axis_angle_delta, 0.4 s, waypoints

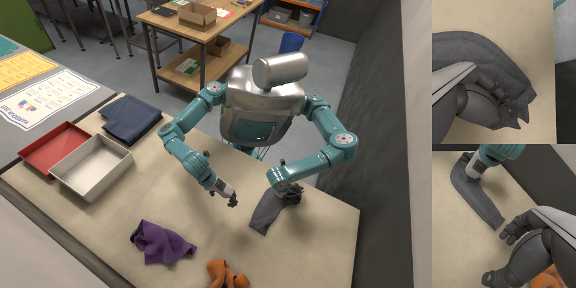R 601 -158 931, 0 0 -100, 32 95 0, 60, tips 15 9 125, 21 84 126, 4 84 125. L 497 189 848, -12 94 -33, -3 33 94, 0, tips 18 -42 123, 21 -56 126, 3 -50 123. Base. Camera 928 -207 1684, -62 0 -79, -9 99 7

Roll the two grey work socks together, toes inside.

right position: 0.0 0.0 0.0; gripper: 6.0; thumb: 0.0 0.0 0.0; index: 0.0 -0.1 0.0; middle: 0.0 -0.1 0.0
left position: 0.1 -0.3 0.0; rotation: 1.00 0.05 0.01 3.2; thumb: 0.3 -3.5 -2.0; index: -0.1 2.7 -1.4; middle: 0.2 0.8 -0.5
base: 0.0 0.0 0.0
